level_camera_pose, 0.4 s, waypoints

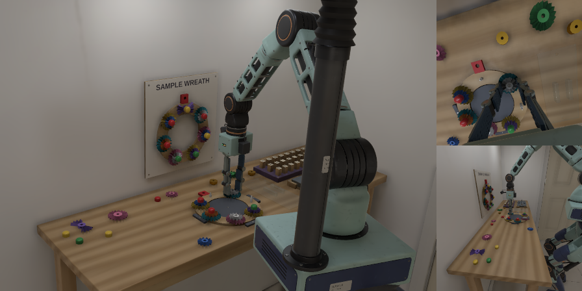R 80 669 1423, 0 100 -1, 76 0 65, 38. Base. Camera 1490, 2 35 94, 100 -5 0
R520667606500600499576500565038 B500500500

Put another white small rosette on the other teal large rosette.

R520667606499600499576501565048
